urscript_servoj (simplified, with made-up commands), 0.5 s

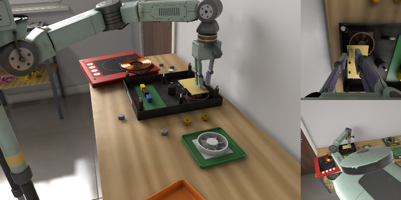R joints 0 101 89 74 80 94 46, 709 -370 62, 0 0 -100, -86 50 0, 23. Torso joints 611. Base. Camera 15 -794 441, 61 62 -50, 70 -72 -3
servoj([-0.0060, 1.7606, 1.5552, 1.2961, 1.3900, 1.6355, 0.7996])
rq_move(206)
set_torso([0.611])
set_base([0.000, 0.000, 0.0000])

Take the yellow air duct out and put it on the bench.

servoj([-0.0073, 1.7435, 1.5680, 1.3040, 1.4022, 1.6182, 0.7966])
